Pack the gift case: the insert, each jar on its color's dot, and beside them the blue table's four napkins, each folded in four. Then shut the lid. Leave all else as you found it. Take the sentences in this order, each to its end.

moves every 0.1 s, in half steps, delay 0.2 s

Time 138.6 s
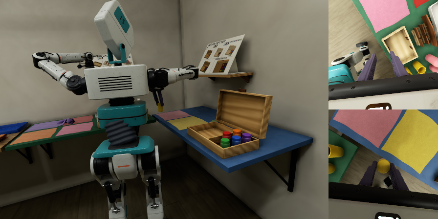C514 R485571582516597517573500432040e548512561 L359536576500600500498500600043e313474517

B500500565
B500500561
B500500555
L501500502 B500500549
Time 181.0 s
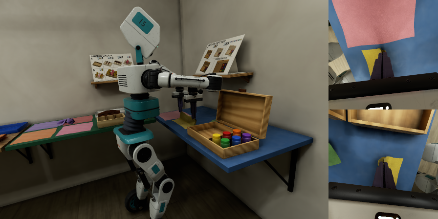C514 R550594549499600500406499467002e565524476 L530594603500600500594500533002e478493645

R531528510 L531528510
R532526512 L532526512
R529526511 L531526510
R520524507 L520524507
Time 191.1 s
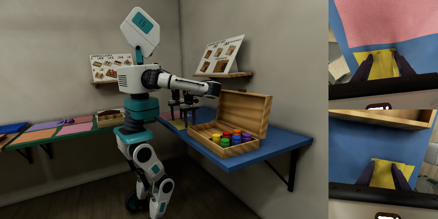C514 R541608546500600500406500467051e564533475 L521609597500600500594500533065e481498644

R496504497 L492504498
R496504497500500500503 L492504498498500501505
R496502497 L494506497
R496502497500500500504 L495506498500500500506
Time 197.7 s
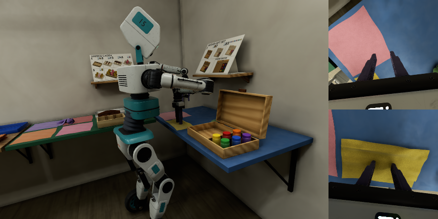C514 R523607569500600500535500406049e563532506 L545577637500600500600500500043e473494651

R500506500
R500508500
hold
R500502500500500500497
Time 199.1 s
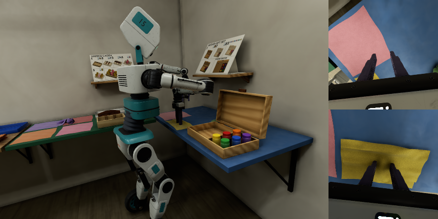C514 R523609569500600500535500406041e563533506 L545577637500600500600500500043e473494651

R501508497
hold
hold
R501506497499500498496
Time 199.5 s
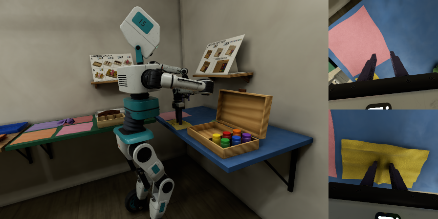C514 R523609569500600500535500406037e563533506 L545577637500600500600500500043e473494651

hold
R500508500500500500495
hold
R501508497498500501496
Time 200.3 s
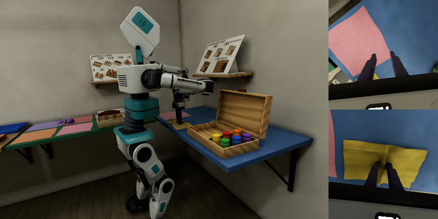C514 R523609569500600500535500406025e563533506 L545577637500600500600500500043e473494651

hold
R499508498499500498496
hold
R501506497498500501493
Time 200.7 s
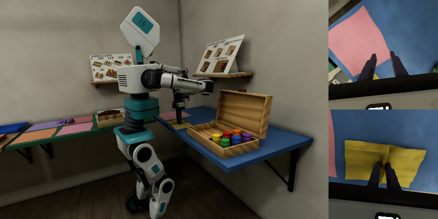C514 R523609569500600500535500406017e563533506 L545577637500600500600500500043e473494651

R501508497498500501493
R501508497
hold
hold
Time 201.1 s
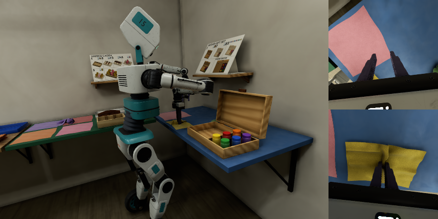C514 R523609569500600500535500406009e563533506 L545577637500600500600500500043e473494651

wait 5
R501504497
R501500497
R501494497
R502488499
R500482500
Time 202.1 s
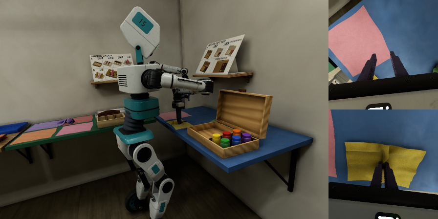C514 R523608569500600500535500406008e563533506 L545577637500600500600500500043e473494651

R500476500500500500495
R500472500
R500468500
R500464500
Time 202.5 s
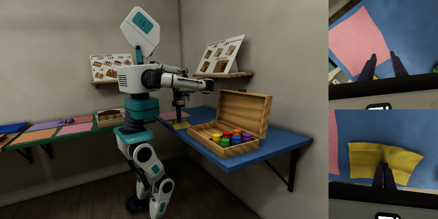C514 R523604569500600500535500406003e563531506 L545577637500600500600500500043e473494651

R500462500
R500462500
R500460500
R500460500
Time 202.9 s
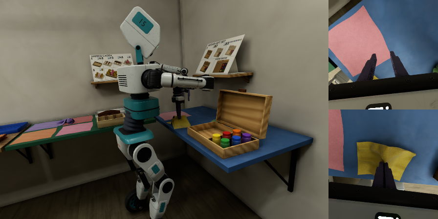C514 R523596569500600500535500406002e564527506 L545577637500600500600500500043e473494651

R500460500
R500460500
R500460500
R500460500
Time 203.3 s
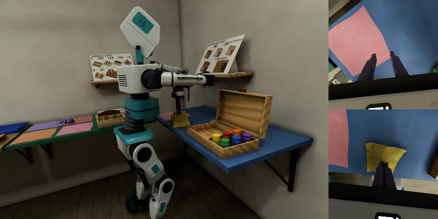C514 R523587569500600500535500406002e564522507 L545577637500600500600500500043e473494651

R500462500
R498460501
R500460500
R500464500
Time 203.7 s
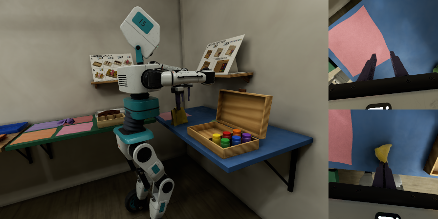C514 R523578569500600500535500406002e565518507 L545577637500600500600500500043e473494651

R500468500
R500472500
R500474500
R500480500
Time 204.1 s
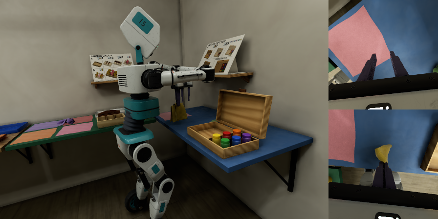C514 R523570569500600500535500406002e565513508 L545577637500600500600500500043e473494651

R500484500
R500488500
R500490500
hold
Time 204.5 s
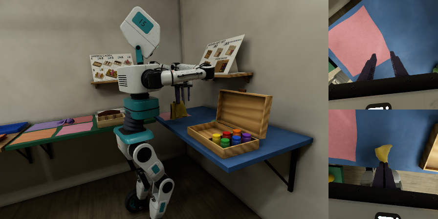C514 R523566569500600500535500406002e565511508 L545577637500600500600500500043e473494651

hold
hold
hold
hold
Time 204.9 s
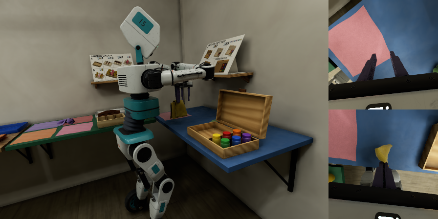C514 R523565569500600500535499406002e564510508 L545577637500600500600500500043e473494651

hold
hold
hold
R506500494
R511500487
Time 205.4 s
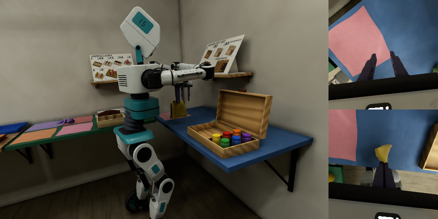C514 R523565569500600500535499406002e564510508 L545577637500600500600500500043e473494651

R515500478
R520498470
R525498463
R529498454
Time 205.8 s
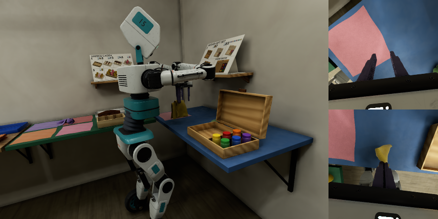C514 R525565566500600500535500406002e565511504 L545577637500600500600500500043e473494651

R536498445
R542498440
R544498439
R544498439498502501500
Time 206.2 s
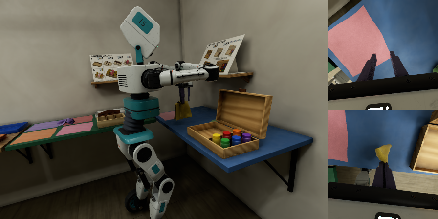C514 R532565556500600500535500406002e567512492 L545577637500600500600500500043e473494651

R543498437
R543500437
R541498438
R541498438
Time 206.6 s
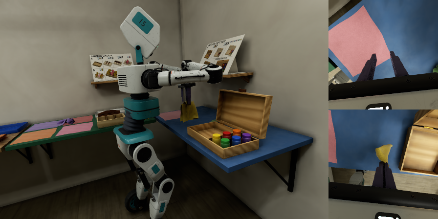C514 R541564543499600500534500406002e566513474 L545577637500600500600500500043e473494651

R540500436
R537500436
R534500435
R533500433
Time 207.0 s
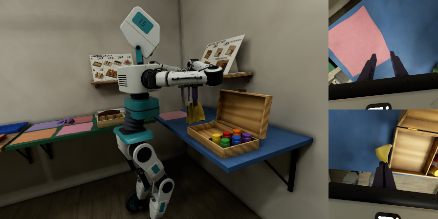C514 R550564529499600500534500406002e560514457 L545577637500600500600500500043e473494651

R533502433
R531502432
R531502432
R532502431
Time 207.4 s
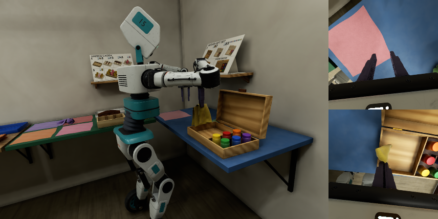C514 R558564514500600500534500406002e551514442 L545577637500600500600500500043e473494651

R532502431
R531502432
R527502439
R525502447
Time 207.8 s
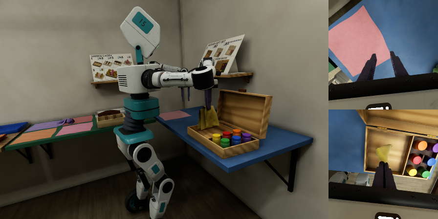C514 R565565499499600500534500406002e541514430 L545577637500600500600500500043e473494651

R521500456
R516500463
R512500473
R508500482
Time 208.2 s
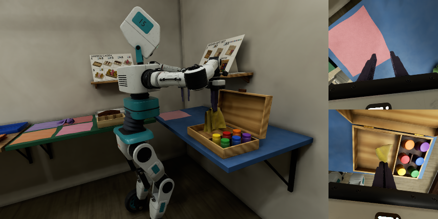C514 R570565487500600500534500406002e533513424 L545577637500600500600500500043e473494651

R504500491
hold
hold
hold
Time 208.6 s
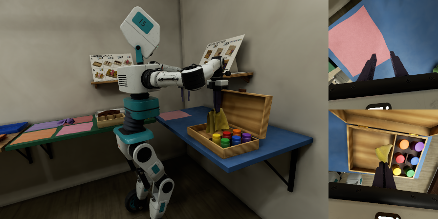C514 R572565483500600499534499406002e530512423 L545577637500600500600500500043e473494651

hold
hold
hold
hold
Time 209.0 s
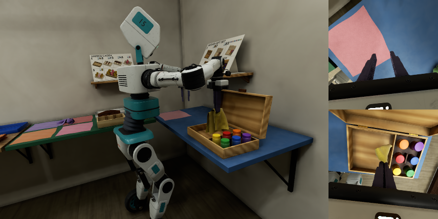C514 R572565483500600499534499406002e530512423 L545577637500600500600500500043e473494651

hold
hold
hold
hold
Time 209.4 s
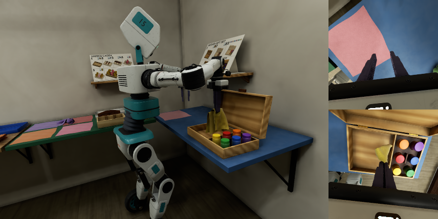C514 R572565483500600499534499406002e530512423 L545577637500600500600500500043e473494651

hold
hold
hold
hold
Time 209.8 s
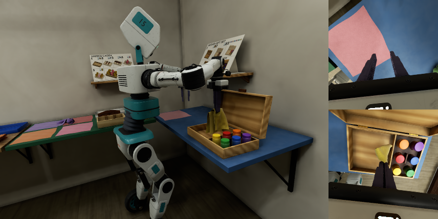C514 R572565483500600499534499406002e530512423 L545577637500600500600500500043e473494651

hold
R502506499
R501510497
R502516495
R503522494
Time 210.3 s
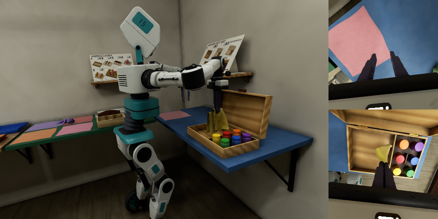C514 R572566483500600499534499406002e530512423 L545577637500600500600500500043e473494651

R503528494
R502530492
R502532492
R503532496
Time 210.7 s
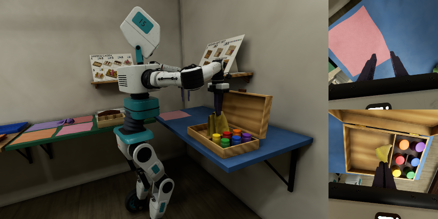C514 R573570482500600499534499406002e529512422 L545577637500600500600500500043e473494651

R498532505
R494528515
R493524520
R490522524
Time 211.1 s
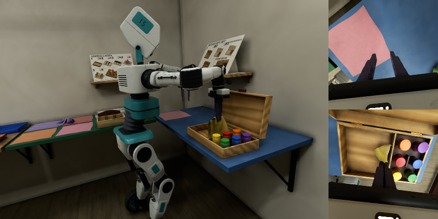C514 R573577481500600499534499406002e528512422 L545577637500600500600500500043e473494651

R490518526
R489516529
R490514531
R490514531
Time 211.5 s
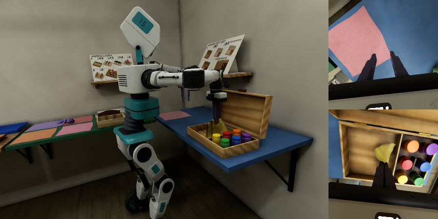C514 R571582486500600499534499406002e531513423 L545577637500600500600500500043e473494651

R489514529503500501500
R489514529
R490514526
R492512523
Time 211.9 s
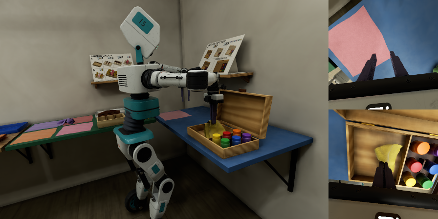C514 R569585493500600500534500406002e535515426 L545577637500600500600500500043e473494651

R494508515
R497504511
R498502505
hold
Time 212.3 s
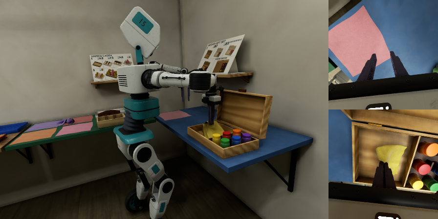C514 R567588498499600500534500406002e538516428 L545577637500600500600500500043e473494651

R500500500
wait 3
R499502503
R497506506
R495512512
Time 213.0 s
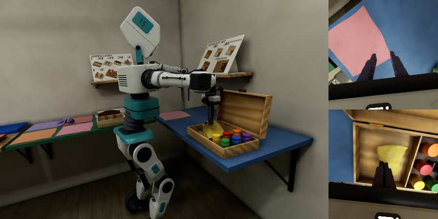C514 R567588498499600500534500406002e539516429 L545577637500600500600500500043e473494651

R494514515
R494518517
R493522520
R492522523
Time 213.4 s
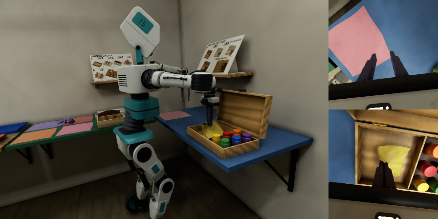C514 R566591501499600500534500406002e540517430 L545577637500600500600500500043e473494651

R493522520
R492524518
R494526517
R494526517
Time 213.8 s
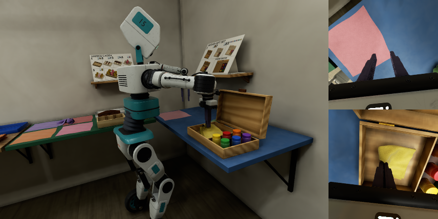C514 R564596506499600500534500406002e544520433 L545577637500600500600500500043e473494651

R495526516
R495524512
R498520508
R498516508
